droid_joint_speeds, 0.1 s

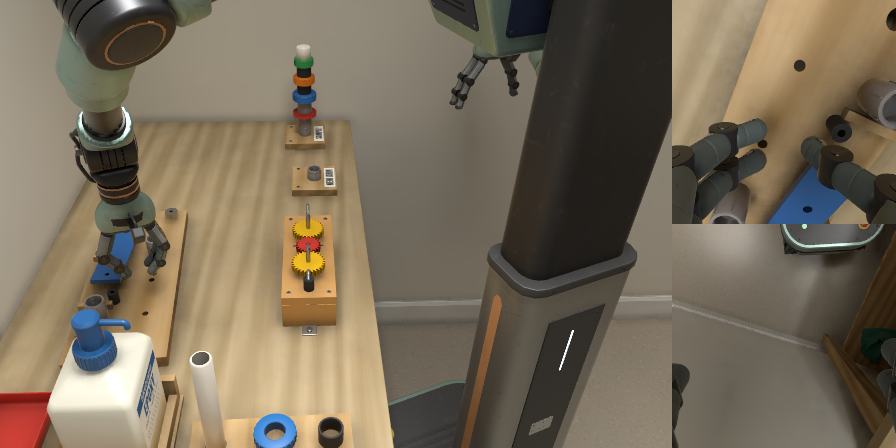R joints -1 -7 115 -7 -114 -93, 395 -211 188, 0 0 -100, 0 100 0, 126, tips 0 -75 146, 12 74 147, -12 74 147. L joints -50 75 90 76 -38 -86, 228 579 82, 2 0 -100, -9 100 0, 23, tips 0 20 145, 12 -20 147, -12 -19 146. Torso joints 872. Base. Camera -624 593 751, 74 -33 -59, -40 -92 1

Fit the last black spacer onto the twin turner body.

[0.00, 0.00, 0.00, 0.01, 0.00, 0.00, 0.00, 0.000, 0.000, 0.000, 0.000, 0.000, 0.000, 0.000, 0.000, 0.000, 0.18, -0.08, -0.18, 0.03, -0.19, -0.83, 0.82, 0.000, 0.000, 0.000, 0.000, 0.000, 0.000, 0.000, 0.000, 0.000, 0.000, 0.000, 0.000, 0.00]
